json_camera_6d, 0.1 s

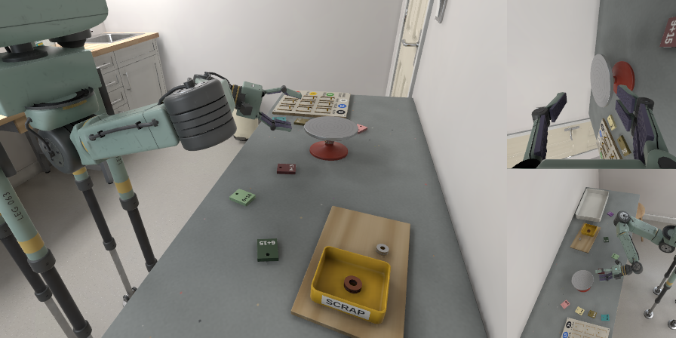R 105 -161 850, 97 22 10, -24 82 52, 82. Camera 452, -5 -85 -53
{"arm": {"position": [0.105, -0.161, 0.850], "rotation": [-0.031, 0.533, -0.845, -0.239, 0.817, 0.524], "gripper": 0.082}}

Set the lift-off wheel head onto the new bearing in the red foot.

{"arm": {"position": [0.104, -0.173, 0.843], "rotation": [-0.032, 0.534, -0.845, -0.313, 0.798, 0.515], "gripper": 0.086}}
